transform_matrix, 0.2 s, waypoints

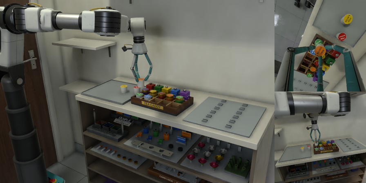R 458 -493 142, 0 0 -100, 100 -8 0, 40, tips 0 -26 199, 22 13 199, -23 13 199. Base. Camera -709 -1270 604, 77 53 -36, 55 -83 -4
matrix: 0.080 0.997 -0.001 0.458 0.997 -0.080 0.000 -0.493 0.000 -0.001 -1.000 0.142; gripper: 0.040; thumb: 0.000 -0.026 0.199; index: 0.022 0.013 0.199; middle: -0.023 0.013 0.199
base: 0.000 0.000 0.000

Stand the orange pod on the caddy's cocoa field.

matrix: 0.082 0.997 0.003 0.446 0.997 -0.082 0.001 -0.556 0.001 0.003 -1.000 0.150; gripper: 0.025; thumb: 0.000 -0.024 0.199; index: 0.018 0.010 0.198; middle: -0.020 0.012 0.199
